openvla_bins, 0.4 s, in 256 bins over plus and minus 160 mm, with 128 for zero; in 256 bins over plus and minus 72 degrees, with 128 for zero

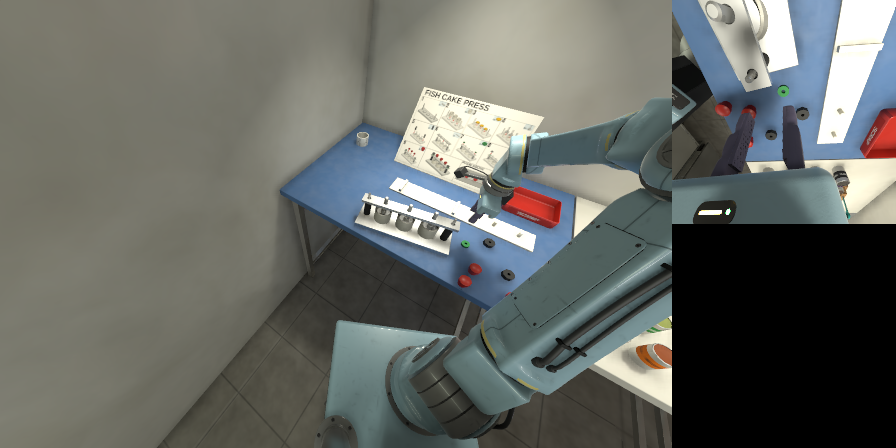R 404 -42 651, -8 57 82, 45 -71 54, 35. Camera 637, 0 -61 -79

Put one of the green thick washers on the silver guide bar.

153 172 170 128 128 129 124
